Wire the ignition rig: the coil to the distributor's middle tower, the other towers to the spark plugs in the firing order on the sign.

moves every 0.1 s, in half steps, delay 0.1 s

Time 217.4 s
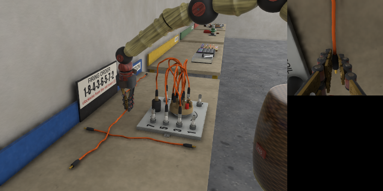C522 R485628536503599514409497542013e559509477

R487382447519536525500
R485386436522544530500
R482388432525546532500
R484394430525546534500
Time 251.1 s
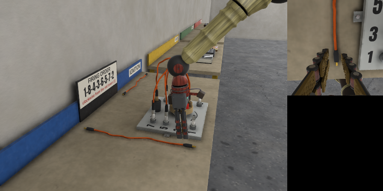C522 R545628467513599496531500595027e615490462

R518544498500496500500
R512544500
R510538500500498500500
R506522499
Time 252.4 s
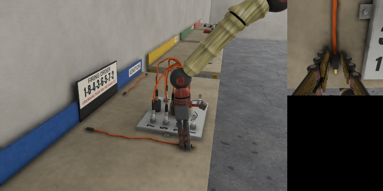C522 R548640466513599496528500596023e613497462

R502496500
hold
hold
hold
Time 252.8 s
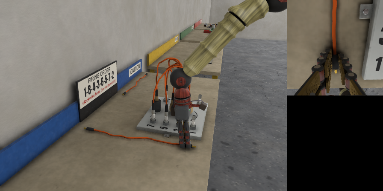C522 R548640466513599496528500596014e613497462

hold
hold
hold
hold
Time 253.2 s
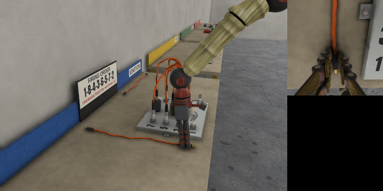C522 R548640466513599497528500596013e613497462

R502496502
R502494502
hold
hold
R502496502
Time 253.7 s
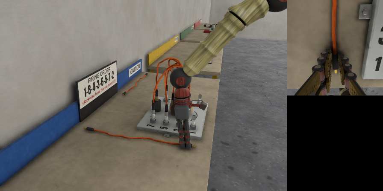C522 R548640467513599497528500596013e613497462

hold
R502492502
R502474502
R502448500500500502500
R504416497505500505500
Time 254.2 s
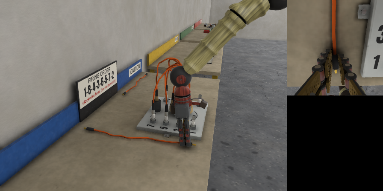C522 R548637467513599497528500596013e614496462

R505394495512498508500
R506380489524494516500
R509374482535492522500
R508368480544490528500
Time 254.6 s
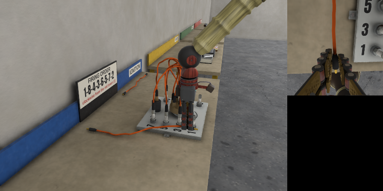C522 R549616465504600508526491596013e623479458

R508368478549490531500
R508368478550490535500
R506370478552490535500e579454447
R504376479550488537500e569468456
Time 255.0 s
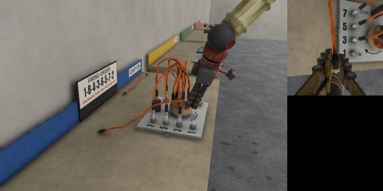C522 R550589461480589540525465590013e642461446

R498384478549486539500
R495396476547484542500
R489406474545482542500
R484428473542480545500
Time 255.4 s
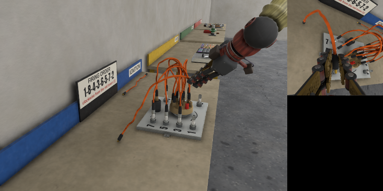C522 R550566456453562563529444577013e657456439

R481452475536480548500
R487488495533488553500
R496520521527500556500e450582473
R513554553519514553500
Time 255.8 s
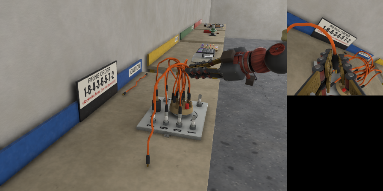C522 R547559453433526569543437565013e661464435

R523576573508526549500
R534588587500536543500
R539590592495538538500
R541590592493538536500
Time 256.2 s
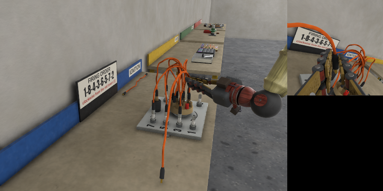C522 R551575467444501583573453550013e647485431

R540590590491538535500
R537596584484536534500
R533598573476532533500e442570516
R529590555469526529500
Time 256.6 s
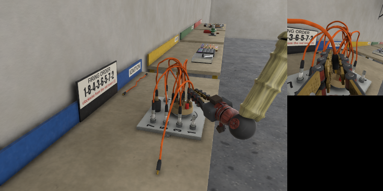C522 R558595485468497595593477530013e636506434

R522572536468518525500
R517550523473512518500
R511534514480506512500
R505516507489504506500
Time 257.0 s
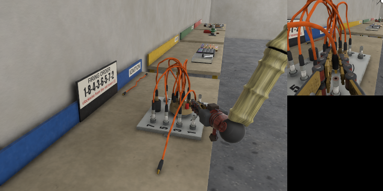C522 R562609492480511597598497521013e630513436

hold
hold
hold
hold
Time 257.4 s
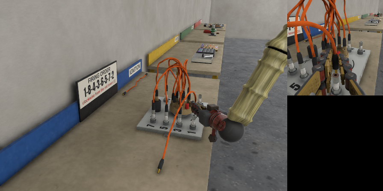C522 R562611492481514597598500519013e630513437

R503496504
hold
R501496506
hold
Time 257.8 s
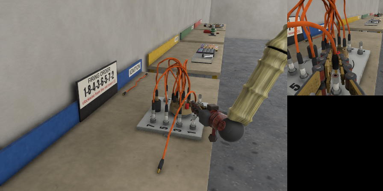C522 R563611493481514597598500519013e630513437

hold
hold
R502504500500500502500
R502510500
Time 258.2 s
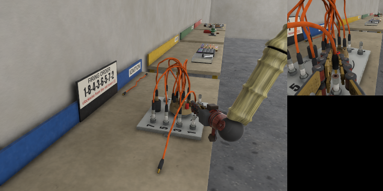C522 R562611493481514597598500519013e630513437

R502514500
R502512502
R502510502
R503512504498498500500
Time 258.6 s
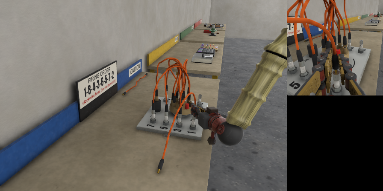C522 R562614493481513597598500519013e629516437

R504510501
hold
hold
R503514504494500499500
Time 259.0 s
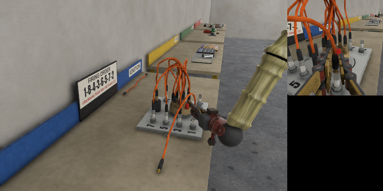C522 R562615493480512597598501520013e629517437

R503522505492500500500
R503522505
R503518505
R503518505
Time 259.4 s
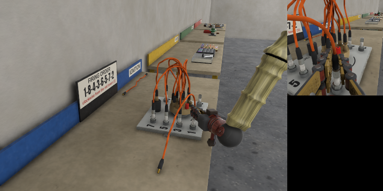C522 R562616493480513597598501520013e628518437

R503520505494500499500
R503520505
R503522505
R503522505
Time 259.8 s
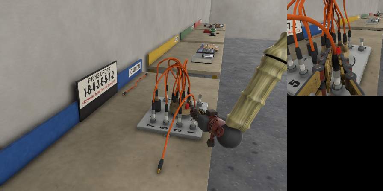C522 R562616493481513597598502519013e628519437

R503524505
R503524505
R503526505
hold
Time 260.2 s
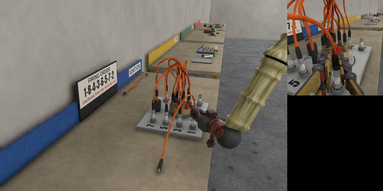C522 R562617493481512597598502519013e628520437

R503526505
hold
R503520505
R503508504
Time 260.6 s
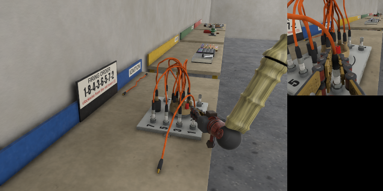C522 R562618493481512597598502519013e627521437

R505496503496498499500
R504494501
hold
hold
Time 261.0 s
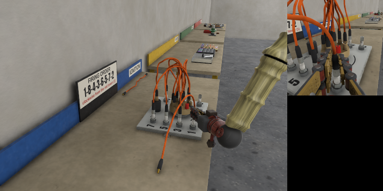C522 R562617493481514597598501519013e628518437

R504494501498500500514
hold
hold
hold
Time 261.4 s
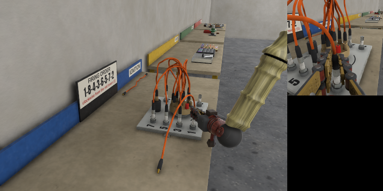C522 R562617493481514597598502519013e629518437

hold
hold
hold
hold
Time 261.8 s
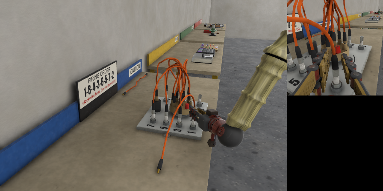C522 R562617493481514597598502519027e629517437

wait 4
R502498502
hold
hold
hold
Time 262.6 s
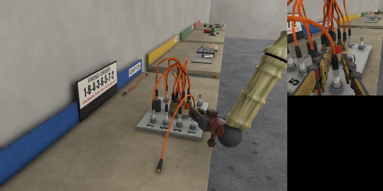C522 R562617493481514597598502519027e629517437

R506486480
R512474457
R518460429496500499500
R526454413489502498500
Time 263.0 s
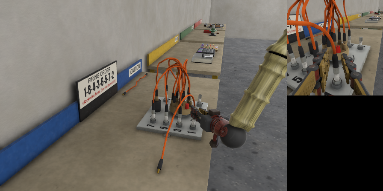C522 R563614487480515597598502520027e630515434

R532450404473504495500
R536454403455508491500
R511460404445516493500
R479470404442524495500
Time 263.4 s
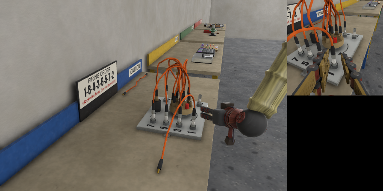C522 R570605466484537592599502517027e638499427

R440480406442530497500
R416486409443532499500
R404490415445536503500
R398492420448536504500
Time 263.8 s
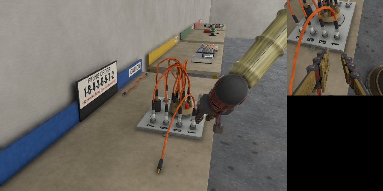C522 R556602447501570572600504495027e635489426

R397500425448536506500
R395508431447536509500e416542517
R391528444447536513500e415556523
R392546458452536516500
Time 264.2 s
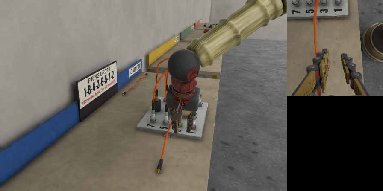C522 R531604430513592537594501465027e615496430

R420564479462528514500
R450566494476518513500
R480558504487510509500
R497544507
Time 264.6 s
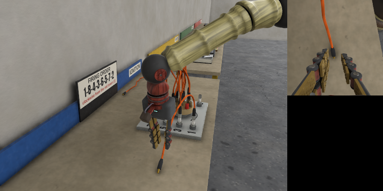C522 R519617427511598518587500451027e608507433

R501520506497500505500
R503508504
hold
hold
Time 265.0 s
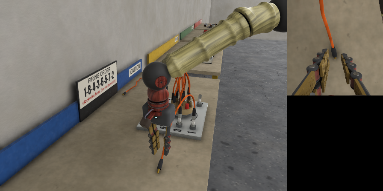C522 R519621428509598516587500451027e608510434

R504508507496496501500
R505522513493492504500
R506538519491488504500
R506546519491486504500
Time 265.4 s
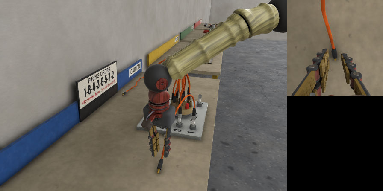C522 R519625429507599514589500454027e608510436

R507548515493490504500
R506542509496494503500e495542507
R503526505
R505516505
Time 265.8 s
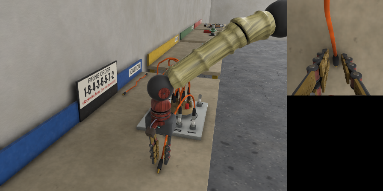C522 R519635431504599510592500460027e608514438

R503502504
hold
hold
hold
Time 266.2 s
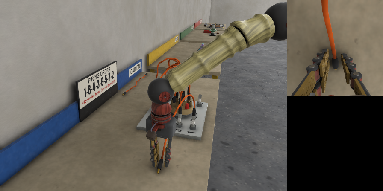C522 R520636432504599510592500460027e608516438

R502496502500500500473
hold
hold
hold
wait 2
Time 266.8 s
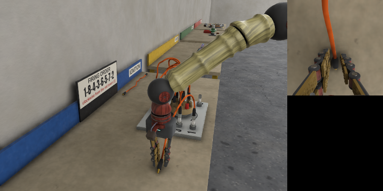C522 R520636432504599510592500460019e608516438

hold
hold
hold
hold
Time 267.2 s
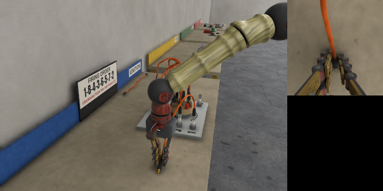C522 R520637432504599510592500460013e608516438

hold
hold
hold
hold
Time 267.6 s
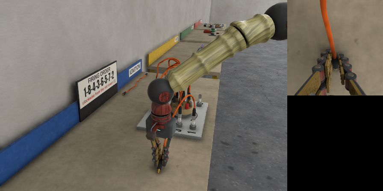C522 R520637432504599510592500460013e608516438

R503472504
R507448505498498500500
R518420511498490502500
R540416518498480502500
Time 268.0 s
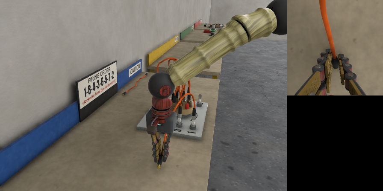C522 R520630432504599509592500461013e609512439

R561428531498466502500
R582452541498454500500
R595468546496448501500
R597470548496444503500
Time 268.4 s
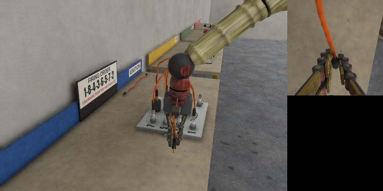C522 R534618438498600508599503487013e621493442

R600472549496440503500
R600472551496440503500
R597474556496440503500
R592476563496440503500
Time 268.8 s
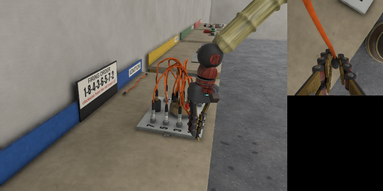C522 R555613448492600504595507530013e638477449

R582480571496440503500
R573482579497440505500
R565486589497440505500
R558488597497440505500
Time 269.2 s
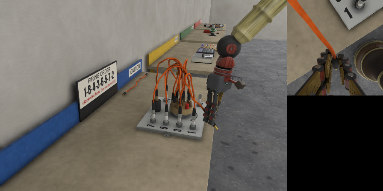C522 R571609463487599497574512567013e653468457

R547492603497440507500
R540496608497440507500
R534498611500440508500
R531496614500440510500
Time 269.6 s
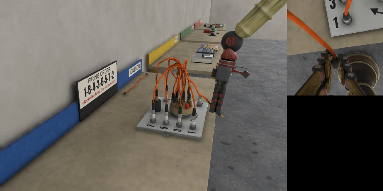C522 R581608484486598488538517591013e661466467

R529494615501442514500
R525492615502446522500
R517490607505454534500
R509486594504462542500
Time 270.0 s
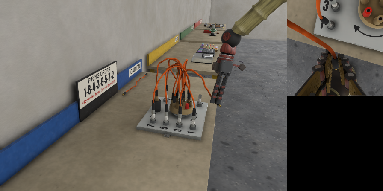C522 R587608508479596481498519598013e664469478

R499480576504474550500
R489480559503484556500
R483480546502492561500
R476482542500498561500
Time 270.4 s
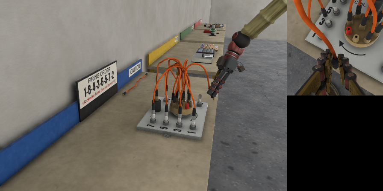C522 R586604524449583477475511596013e673475484

R453492530501500555500
R423506513502500549500
R409518494501500535500
R415524480
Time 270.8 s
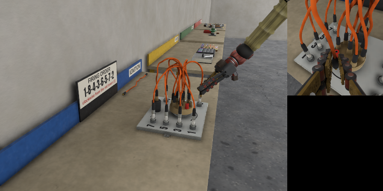C522 R571605529422557476472501596013e669485494

R434518474
R455512476
R476504482
R490500490
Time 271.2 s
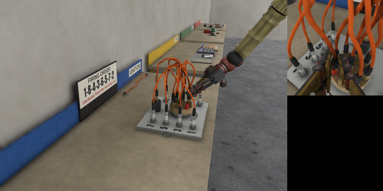C522 R561608526420556477472500596013e664489494

hold
hold
hold
hold
hold
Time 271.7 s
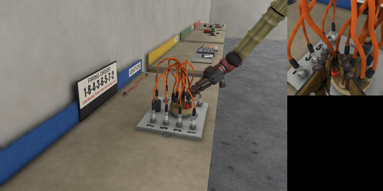C522 R560609526420556477472500596013e663490494

R503494493
hold
Re453460542
hold
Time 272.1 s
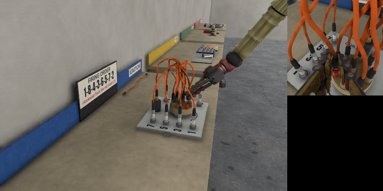C522 R560608525420556477472500596013e663490494

hold
R500502498498500502500
R500508498495500505500
R502512498
R502510500
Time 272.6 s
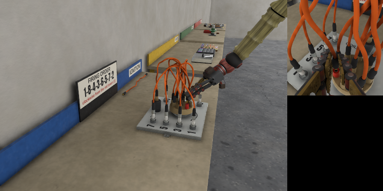C522 R560610525420554476472501596013e662492495

R502510498
R501512496
R499510496
hold
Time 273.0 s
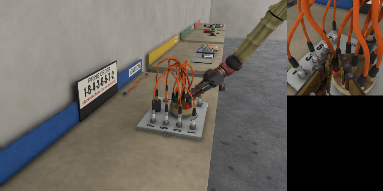C522 R560612525419553475472502596013e662494495

R502504498
hold
R502506498
R499512496500500502500
